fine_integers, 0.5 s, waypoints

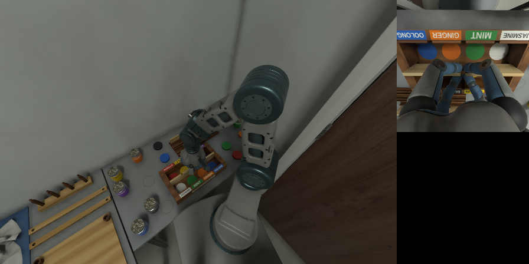R 355 53 70, 0 0 -100, 44 90 0, 11, tips 0 -15 156, 15 0 156, 0 15 156, -15 0 156. Base. Camera 13 139 760, 61 -20 -77, -31 -95 0
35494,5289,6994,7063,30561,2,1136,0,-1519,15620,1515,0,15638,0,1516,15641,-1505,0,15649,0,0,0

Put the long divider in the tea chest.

35495,5298,5108,7060,30548,24,514,0,-1475,15575,1368,0,15540,0,1369,15543,-1358,0,15551,11,0,3
